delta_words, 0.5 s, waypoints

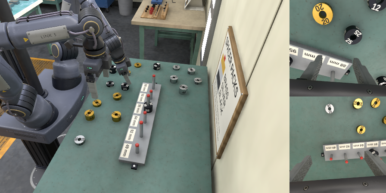R -152 486 600, 0 100 0, 19 0 98, 110. L -82 717 934, 30 95 4, -12 -1 99, 64. Base. Camera 1666, 0 67 74, 100 -1 0

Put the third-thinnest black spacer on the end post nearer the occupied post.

R right 0 L left 26 down 37 away 35 ccw 4 tipright 3
